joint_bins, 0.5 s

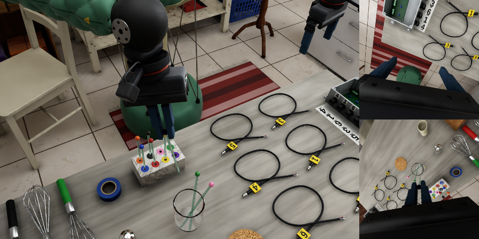R joints 120 61 -116 79 97 -77 60, 899 -612 288, 30 -3 -95, -67 -72 -19, 10. L joints 94 22 -84 85 92 -98 63, 852 -19 214, 0 0 -100, 0 -100 0, 110. Torso joints 568. Camera 1211 -830 739, -52 42 -74, 63 78 0

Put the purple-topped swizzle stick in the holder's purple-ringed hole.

142 127 117 169 120 93 162 0 128 127 128 127 128 128 128 255 127
